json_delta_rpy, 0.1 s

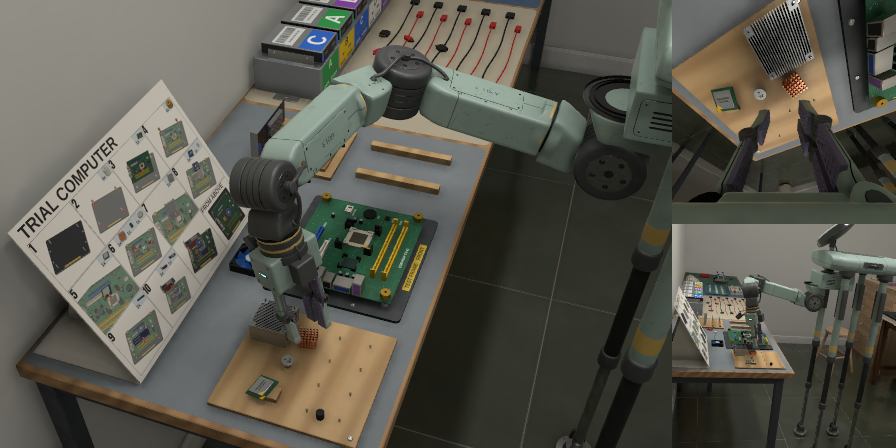R 609 381 77, -21 3 -98, -45 -89 7, 36. Base. Camera 302 1089 936, 26 -71 -65, -94 -33 -1

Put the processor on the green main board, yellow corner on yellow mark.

{"arm": {"position": {"x": 10.6, "y": 18.3, "z": -1.2}, "rotation": {"roll": 0.4, "pitch": 1.5, "yaw": 2.1}}}
